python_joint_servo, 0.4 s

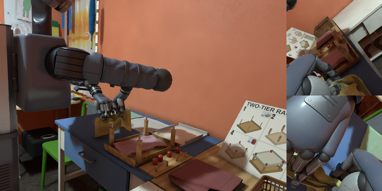R joints 82 25 -93 100 88 -63 -15, 456 1 109, 0 -25 -97, 1 97 -25, 1, tips 15 31 123, 21 48 125, 4 45 124, -13 47 122, -27 49 109. L joints 65 47 -88 126 81 -37 -18, 347 2 109, 0 -25 -97, 1 97 -25, 1, tips 16 -43 122, 22 -60 127, 4 -59 126, -13 -51 122, -28 -87 110. Torso joints 674. Base. Camera -247 -877 432, 70 69 -18, 71 -70 7
right.servo_j([1.436, 0.435, -1.620, 1.749, 1.530, -1.105, -0.269])
right.gripper.move(0.001)
right.move_thumb(0.015, 0.031, 0.123)
right.move_index(0.021, 0.048, 0.125)
right.move_middle(0.004, 0.045, 0.124)
right.move_ring(-0.013, 0.047, 0.122)
right.move_little(-0.027, 0.049, 0.109)
left.servo_j([1.141, 0.820, -1.534, 2.205, 1.409, -0.644, -0.313])
left.gripper.move(0.001)
left.move_thumb(0.016, -0.043, 0.122)
left.move_index(0.022, -0.060, 0.127)
left.move_middle(0.004, -0.059, 0.126)
left.move_ring(-0.013, -0.051, 0.122)
left.move_little(-0.028, -0.087, 0.110)
torso.move(0.674)
base.move(0.000, 0.000, 0.000)

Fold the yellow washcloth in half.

right.servo_j([1.424, 0.348, -1.653, 1.682, 1.495, -1.128, -0.237])
right.gripper.move(0.000)
right.move_thumb(0.020, 0.069, 0.104)
right.move_index(0.018, 0.025, 0.113)
right.move_middle(0.005, 0.036, 0.119)
right.move_little(-0.027, 0.048, 0.109)
left.servo_j([1.069, 0.887, -1.542, 2.177, 1.513, -0.556, -0.515])
left.gripper.move(0.000)
left.move_thumb(0.020, -0.074, 0.104)
left.move_index(0.019, -0.030, 0.114)
left.move_middle(0.004, -0.048, 0.120)
left.move_ring(-0.012, -0.049, 0.121)
